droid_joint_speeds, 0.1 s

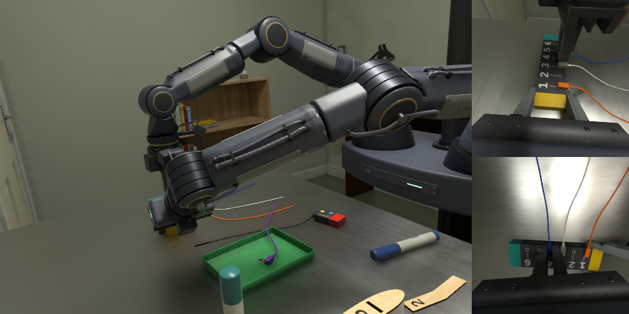R joints -6 67 -11 44 -11 70 -3, 663 -183 42, 0 0 -100, -16 99 0, 8. L joints -7 89 10 24 22 64 88, 681 -100 17, 1 -76 -65, -100 -1 0, 50. Torso joints 538. Camera 810 555 329, -38 -89 -27, -91 41 -9

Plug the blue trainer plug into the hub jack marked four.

[0.01, 0.03, 0.00, 0.00, 0.00, -0.03, 0.00, 1.00, 0.00, 0.01, 0.00, -0.01, 0.00, 0.01, 0.00, 0.64, 0.000]
